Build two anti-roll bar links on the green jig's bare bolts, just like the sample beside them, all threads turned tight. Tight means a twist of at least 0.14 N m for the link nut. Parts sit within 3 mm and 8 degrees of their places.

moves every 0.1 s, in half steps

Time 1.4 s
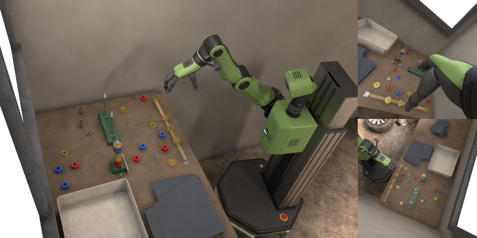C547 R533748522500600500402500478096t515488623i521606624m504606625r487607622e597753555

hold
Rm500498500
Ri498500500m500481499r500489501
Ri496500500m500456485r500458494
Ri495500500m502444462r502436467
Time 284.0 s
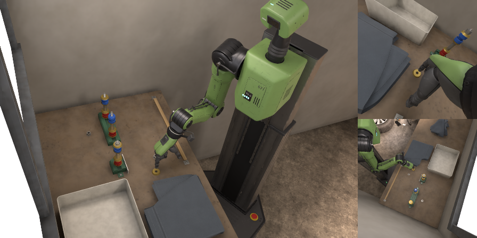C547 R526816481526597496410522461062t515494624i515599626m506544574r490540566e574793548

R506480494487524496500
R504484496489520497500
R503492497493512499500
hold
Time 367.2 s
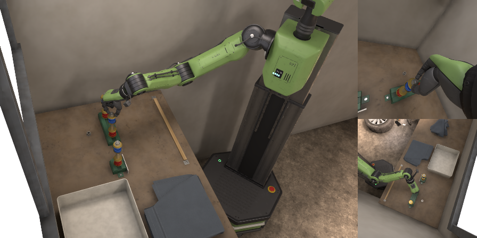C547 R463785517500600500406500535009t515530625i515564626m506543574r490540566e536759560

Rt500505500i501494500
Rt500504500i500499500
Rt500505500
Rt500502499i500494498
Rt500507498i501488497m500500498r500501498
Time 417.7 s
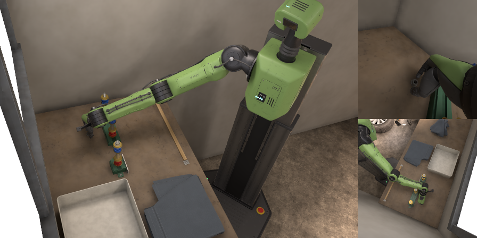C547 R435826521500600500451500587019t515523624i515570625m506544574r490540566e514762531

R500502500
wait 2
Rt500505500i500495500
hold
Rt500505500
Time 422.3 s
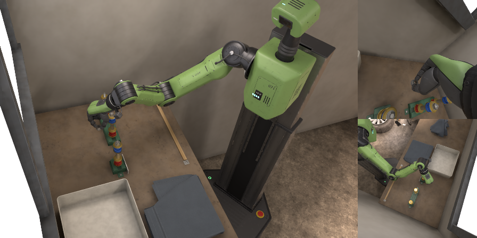C547 R453772489500600500403499522005t515533624i516560625m507545563r490543556e517764530

B500500426
Rt503512497 B500500424
B500500426
B500500433
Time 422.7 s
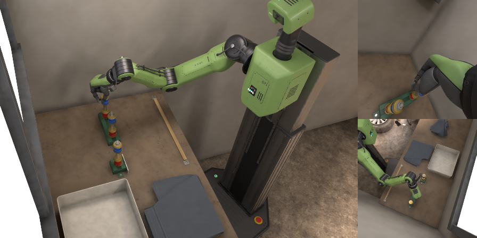C547 R450772527500600500410500543005t516533624i516560625m507545563r490543556e521764553

B500500442
Rt500511497i502488496 B500500454
B500500469
B500500485
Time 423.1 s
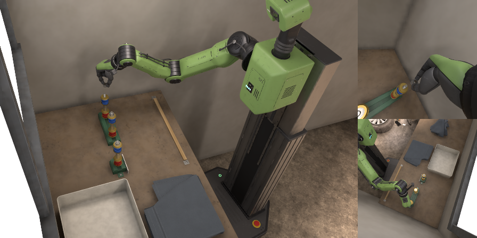C547 R452771548500600500415500553005t516533624i516560625m507545563r490543556e526764567

R500500497
hold
hold
hold
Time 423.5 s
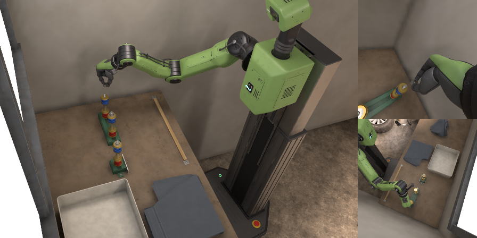C547 R452772548500600500415500553005t516533624i516560625m507545563r490543556e526764567

hold
R499518493500496500500
R496536484500492500500
R496540484500492500500
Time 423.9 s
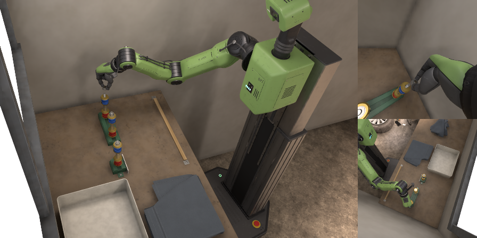C547 R451776546500600500413500550005t516533624i516560625m507545563r490543556e527765567

R497530489500494500500
R500516494500496500500
R500504497
hold
hold
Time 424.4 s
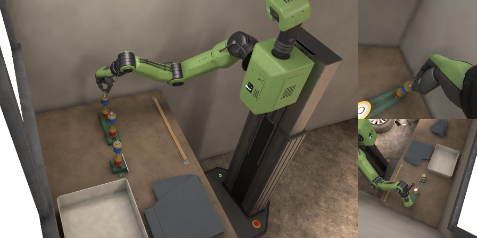C547 R451779545500600500412500548005t516533624i516560625m507545563r490543556e529767567

R499504501501498501500
R499510501
R499514501501498501500
R500514500
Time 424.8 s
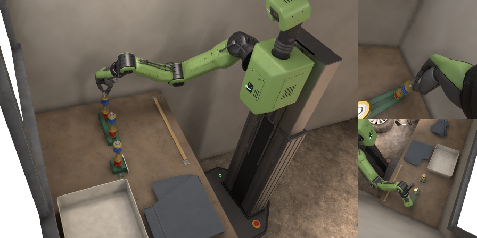C547 R451781545499600501412499547005t516533624i516560625m507545563r490543556e529768567

R500518500
R501518499500498500500
R501512499
hold
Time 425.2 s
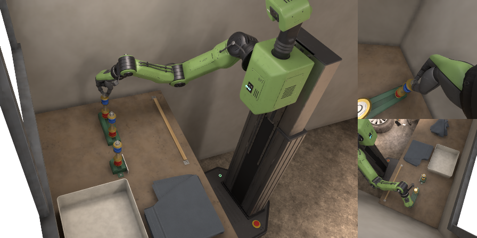C547 R451784545499600501411499546005t516533624i516560625m507545563r490543556e531769568

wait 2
Rt500506498i501494498m500500501r500500501
Rt500496500i500504500m500500502r500499502
Rt498495500i501505500m500500503r500499503
Rt494497500i505503500
Rt490501500i510499500m500500502r500500502
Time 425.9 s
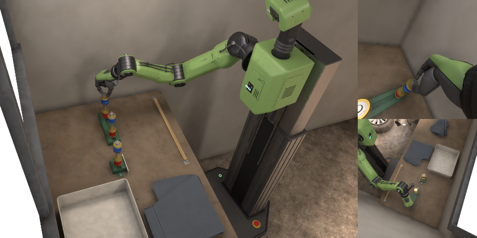C547 R451784545499600501411499546011t512529624i519564625m507545565r490542559e531769568

Rt488505500i511495500m500499502
Rt492507500i508494500r500500502
Rt499509500i502492499m500500502
R500500500t507511499i496489498
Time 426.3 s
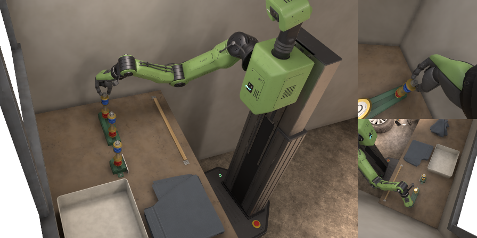C547 R451784545499600501411499546000t504537625i528557625m507545568r490542561e531769568

Rt510512498i494487496
Rt511507499i495491497m500500501
R500500500r500500501
Rt510507498i495491496
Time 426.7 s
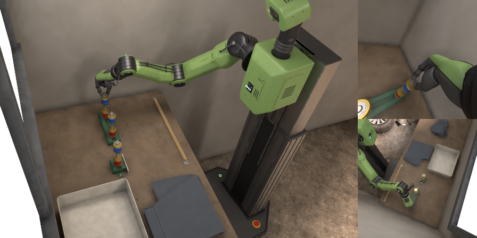C547 R451784545499600501411499546000t507537625i525556626m507545569r490542561e531769568

Rt510508498
Rt511509497i495490496
Rt510511496i495489495
Rt511512496
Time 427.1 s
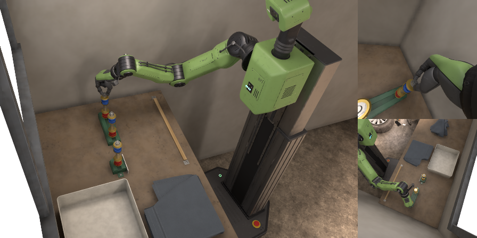C547 R451784545499600501411499546003t511533625i519559626m507545569r490542562e531769568

hold
Ri500488496
Rt503499499i498501500
Rt503496499i498504500
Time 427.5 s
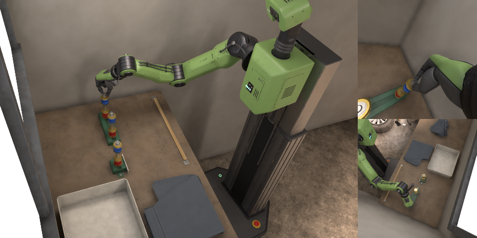C547 R451784545499600501411499546006t515532625i516560626m507545569r490542562e531769568

Ri499505500m500500501
Rt497497500i502503500
Rt491500500i508501500
Rt487504500i512496500
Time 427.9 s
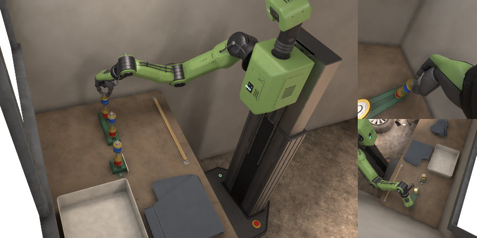C547 R451784545499600501411499546010t511529624i520564626m507545570r490542562e531769568

Rt488506500i511494500
Rt495508500i505493499
Rt503510499i498490498
Rt509513498i494487496
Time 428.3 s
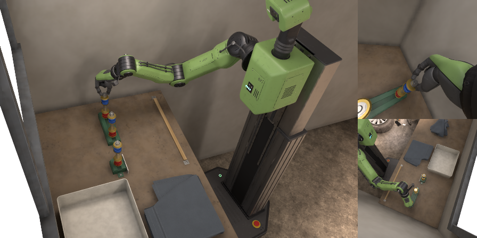C547 R451784545499600501411499546000t505537624i527556625m507545570r490542562e531769568

Rt511508499i494490497
hold
Rt511507499i496491497
Rt510509498i496491496
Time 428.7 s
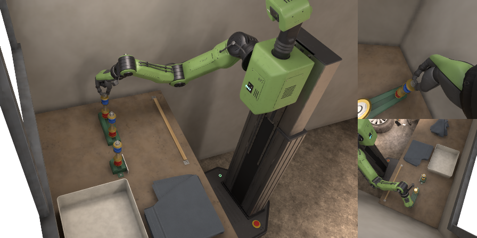C547 R451784545499600501411499546000t508536625i524557626m507545570r490542562e531769568

Rt510509497i496490496
Rt510510496i495490495
Rt510511495i496489495
Rt510512496
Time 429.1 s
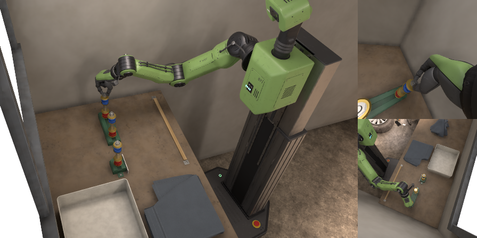C547 R451784545499600501411499546004t513533625i518559625m507545570r490542562e531769568

Ri499488496
Rt504500500i498501500
Rt502498500i498503500
Rt502496500i499505500
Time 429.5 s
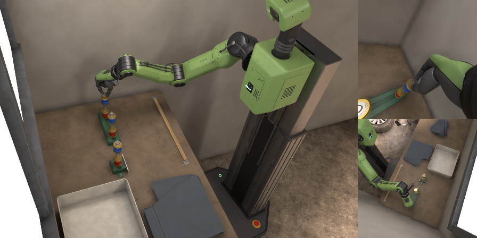C547 R451784545499600501411499546007t516531625i516561626m507545570r490542562e531769568

Rt499497500i501504500
R500500500t494499500i506502500
Rt488502500i510498500
Rt487506500i512494500
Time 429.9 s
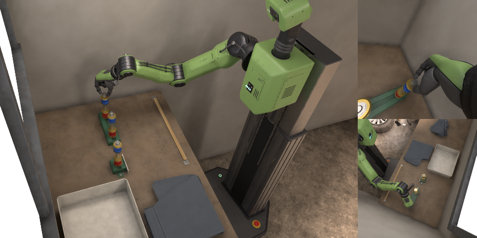C547 R451784545499600501411499546009t508530625i523563626m507545570r490542562e531769568

Rt491507499i507493499
Rt500509499i501491499
Rt507512498i495488497
Rt510512498i494487496
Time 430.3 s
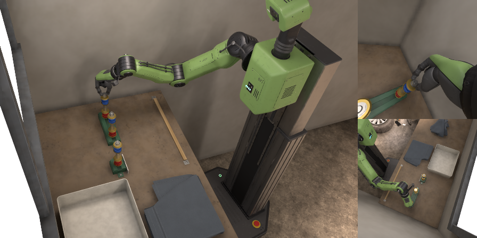C547 R451784545499600501411499546000t505538624i527555625m507545570r490542562e531769568

Rt511507499i495491497
hold
Rt511507498i495492496
Rt511509498i495491496
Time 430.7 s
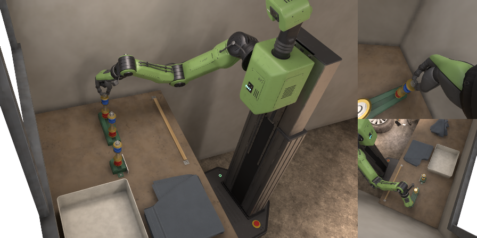C547 R451784545499600501411499546001t508535625i524557626m507545570r490542562e531769568

Rt511510497
Rt510511496i496489496
Rt510512496i496489496
hold
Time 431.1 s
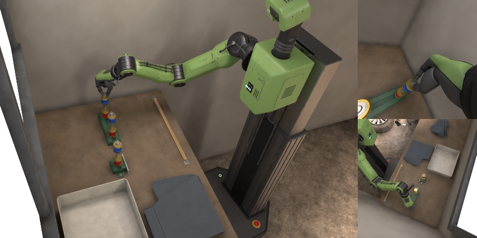C547 R451784545499600501411499546004t513533625i517559626m507545570r490542562e531769568

hold
Rt503499500i499502500
Rt502496500i499505500
Rt501496499
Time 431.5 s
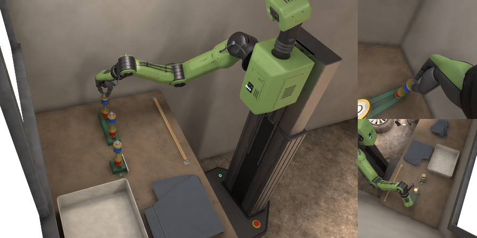C547 R451784545499600501411499546008t516530625i515562626m507545570r490542562e531769568

Rt496497499i504503499
Rt490501500i509500500
Rt486505500i512496500
Rt490507500i510494500
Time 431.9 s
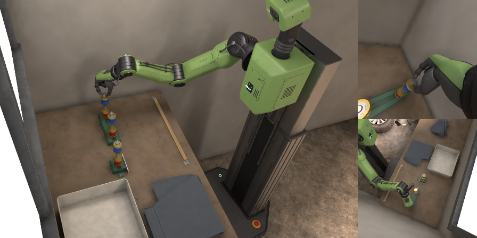C547 R451784545499600501411499546007t505531625i526562626m507545570r490542562e531769568

Rt497508499i503492499
Rt505511499i497489498
Rt510512498i494487496
Rt511508499i495491497
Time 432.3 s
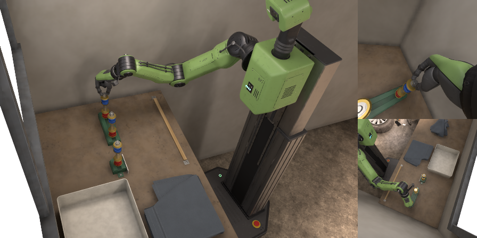C547 R451784545499600501411499546000t505538624i526555625m507545570r490542562e531769568

hold
Ri495491496
Rt510508497
Rt510509497i495490496
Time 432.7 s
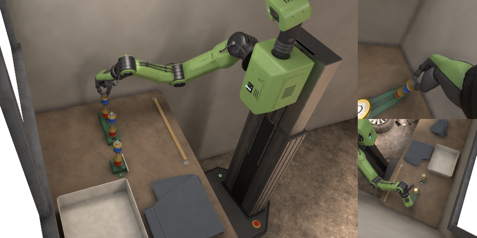C547 R450784545499600501411499546001t508535625i523557626m507545570r490542562e531769568

Rt511511496
Ri496489495
Rt510513496
Ri498488496
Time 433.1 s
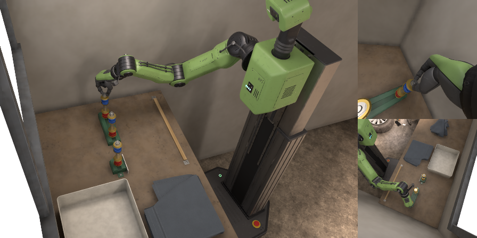C547 R451784545499600501411499546004t514533625i517559625m507545570r490542562e531769568

Rt504500499i498501500
Rt503497499i499504500
Rt502496500i500505500
R500500500t498497500i502503500
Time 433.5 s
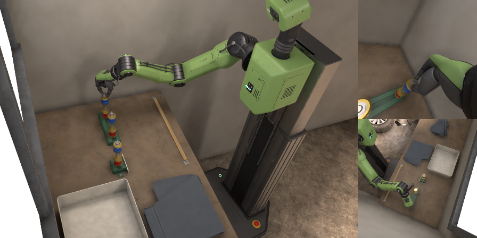C547 R451784545499600501411499546010t517530625i516563626m507545570r490542562e531769568

Rt492499500i507501500
Rt487503500i511497500
Rt487506500i511495500
Rt493508500i506493500
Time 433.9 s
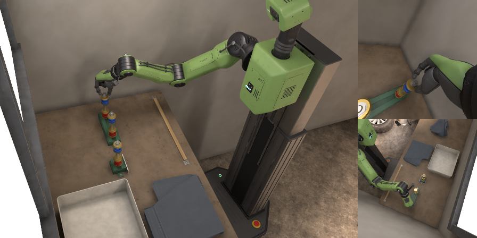C547 R451784545499600501411499546006t504532625i528561626m507545570r490542562e531769568

Rt502510499i499490498
Rt509512498i495487496
Rt510512498i494488496
Rt510507499i495491497
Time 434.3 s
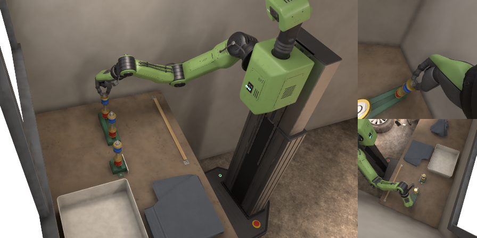C547 R451784545499600501411499546000t505538624i526555625m507545570r490542562e531769568

Rt510507499
Rt511507498i495491496
Rt511508497
Rt511510496i495490495
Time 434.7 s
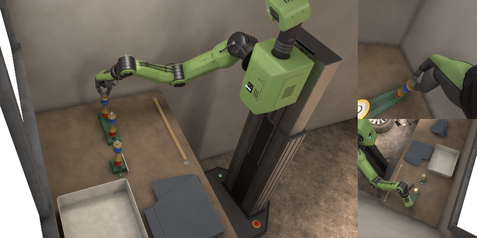C547 R451784545499600501411499546002t509535625i522558626m507545570r490542562e531769568

Rt511511496i496489495
Rt510512496i496489496
Rt509513496
hold
